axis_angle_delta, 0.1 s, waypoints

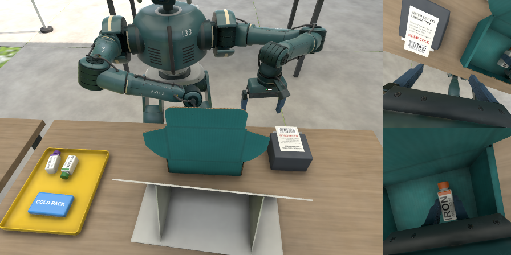R 454 51 30, 30 -4 -95, -14 -99 0, 29. L 396 291 155, 0 0 -100, 0 -100 0, 110. Base. Camera 1003 28 731, -69 3 -72, 7 100 -3

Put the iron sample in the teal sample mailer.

right position: 0.0 0.0 -0.4; rotation: 0.50 -0.41 -0.76 0.4; gripper: 3.9
left position: 0.0 -0.1 -0.1
base: 0.1 -0.1 0.0
